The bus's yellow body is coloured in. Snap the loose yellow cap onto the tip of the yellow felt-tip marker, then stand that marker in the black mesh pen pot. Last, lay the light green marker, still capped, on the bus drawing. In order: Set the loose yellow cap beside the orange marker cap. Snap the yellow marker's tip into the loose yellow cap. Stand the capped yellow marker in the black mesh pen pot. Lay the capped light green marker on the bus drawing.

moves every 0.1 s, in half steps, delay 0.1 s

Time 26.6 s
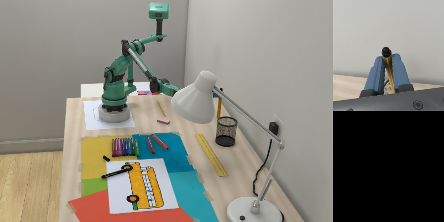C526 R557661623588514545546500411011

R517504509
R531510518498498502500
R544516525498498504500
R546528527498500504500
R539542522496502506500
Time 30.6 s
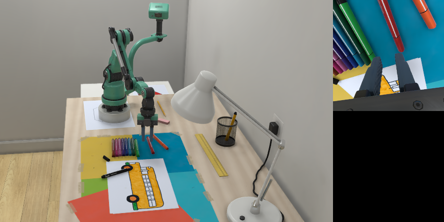C526 R483707602502598478600500506019

R471508488480486499500
R488504495
R496502498498498500500
hold
hold
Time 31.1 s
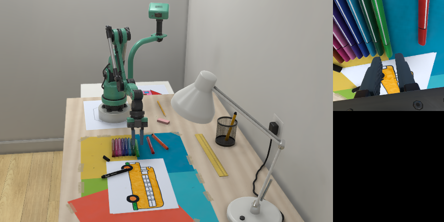C526 R478708600505594466599500515019

R501504492
R503510484
R504520474
R506528468
R504528474
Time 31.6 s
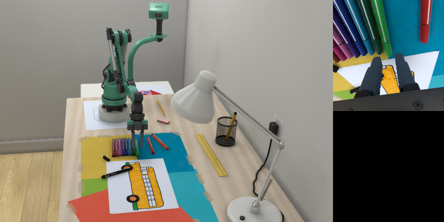C526 R478711596505594467599500515019

R503526484
R500520494
R500516500
R500510504
R500504506
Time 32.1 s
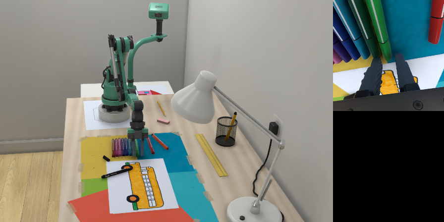C526 R479717593505594466599500515019

hold
hold
R500500500500500500481
hold
hold
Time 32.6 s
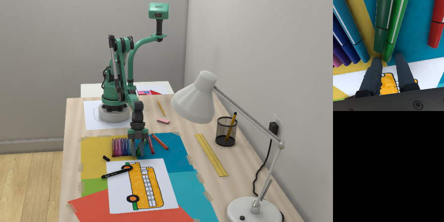C526 R479717594505594467599500515019

hold
hold
hold
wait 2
R500496500
R500490500
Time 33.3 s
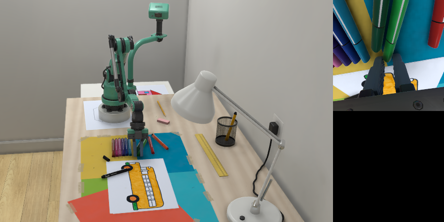C526 R479717594505594466599500515013

R500478498
R500472494
R503472478
R507478455
R511486427498498500500
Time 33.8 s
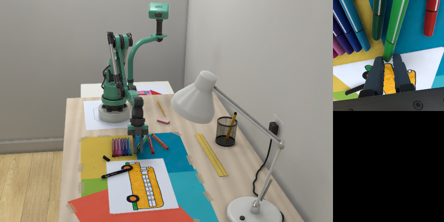C526 R479711589505594467599500514013

R514494403
R515498389500498500500
R515500385500496500500
R517502385
R515506393498498498500
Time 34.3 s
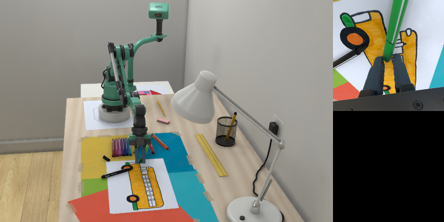C526 R483710565505594467599500517013

R513510411
R510516437498498500500
R506524466
R501528486
R500522496
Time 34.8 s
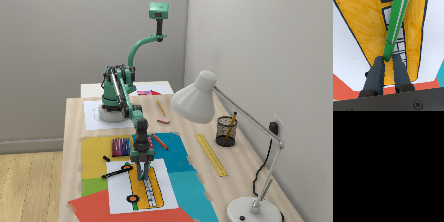C526 R485714548506594466598500518013

R500516498500500500517
R500508500
hold
hold
hold
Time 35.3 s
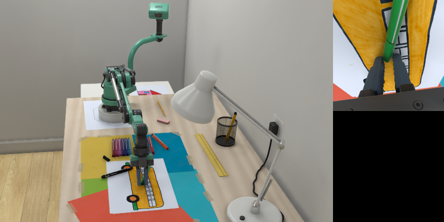C526 R485717548506594466598500518027

hold
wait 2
R500494502
R498484506
R499468510
R497454516
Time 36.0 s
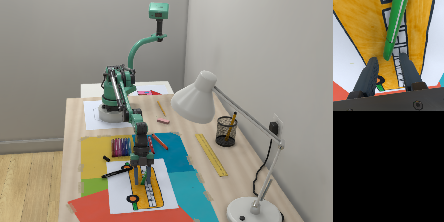C526 R485714548506594466598500518030

R494444526
R488440539
R485436553
R482436561
R480442561
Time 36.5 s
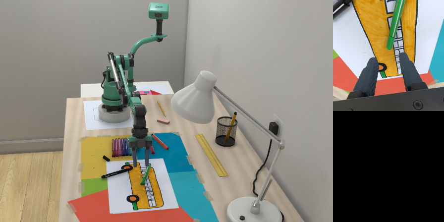C526 R483699558506594466598500518030

R482450557
R487464543
R492480525
R497492510
hold
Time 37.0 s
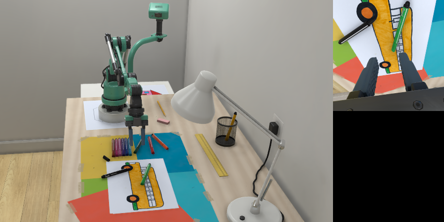C526 R479689569506594466598500518030

R500500500
hold
hold
hold
hold
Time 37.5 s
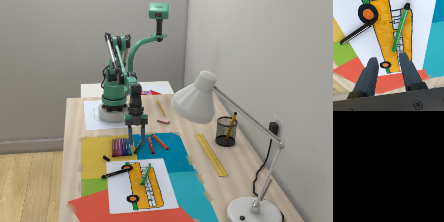C526 R479689569506594466598500518030

hold
hold
hold
hold
hold
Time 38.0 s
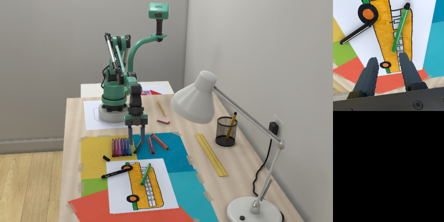C526 R479689569506594466598500518030

done
